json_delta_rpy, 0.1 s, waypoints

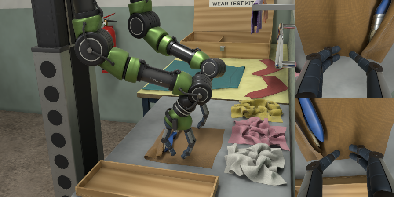R 356 -144 828, 0 0 -100, 100 0 0, 21, tips 0 -20 145, 12 18 146, -12 18 147. L 358 99 828, 0 1 -100, -100 1 0, 21, tips 0 19 146, 12 -19 147, -12 -18 147. Base. Camera 628 -1185 1405, -32 89 -34, 95 32 -5

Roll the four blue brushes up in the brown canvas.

{"right": {"position": {"x": -0.6, "y": 1.9, "z": 4.0}, "rotation": {"roll": 0.0, "pitch": 0.1, "yaw": -2.5}, "grip": 0.24, "thumb": {"thumb_x": 0.0, "thumb_y": -7.0, "thumb_z": 0.0}, "index": {"index_x": 0.0, "index_y": 7.0, "index_z": 0.0}, "middle": {"middle_x": 0.0, "middle_y": 7.0, "middle_z": 0.0}}, "left": {"position": {"x": 0.0, "y": 0.0, "z": 4.0}, "rotation": {"roll": 0.0, "pitch": 0.1, "yaw": 2.0}, "grip": 0.24, "thumb": {"thumb_x": 0.0, "thumb_y": 7.0, "thumb_z": 0.0}, "index": {"index_x": 0.0, "index_y": -6.0, "index_z": 0.0}, "middle": {"middle_x": 0.0, "middle_y": -7.0, "middle_z": 0.0}}, "base": {"forward": -0.1, "left": 0.0, "turn_left": 0.0}}
